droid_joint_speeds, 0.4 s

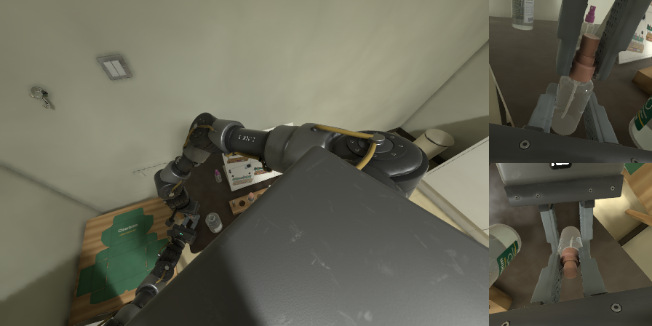R joints 71 -2 -126 71 -51 -8 -140, 464 -46 89, 0 0 -100, 81 59 0, 22. L joints 22 6 -77 41 9 32 -150, 467 -50 38, 46 -86 -22, -88 -47 -1, 31. Torso joints 929. Base. Head -44 54. Camera 102 -51 864, 42 -41 -81, -70 -72 0

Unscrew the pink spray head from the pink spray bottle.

[-0.01, 0.00, 0.02, -0.01, -0.01, -0.01, 0.07, 0.71, 0.00, 0.00, 0.00, 0.00, 0.00, 0.00, 0.00, 0.80, 0.000, 0.000, 0.000, 0.000, 0.00, 0.00]
